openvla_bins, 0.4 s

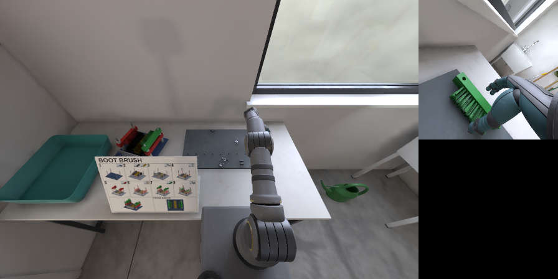R 328 -32 909, 0 64 76, 99 -8 7, 70, tips 13 -2 105, 20 81 106, 5 80 105. Base. Head 0 50. Camera 749, 0 -64 -77

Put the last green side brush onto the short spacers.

133 130 132 127 135 137 219 128 128 128 128 128 128 128 128 128 128 128 128 128 128
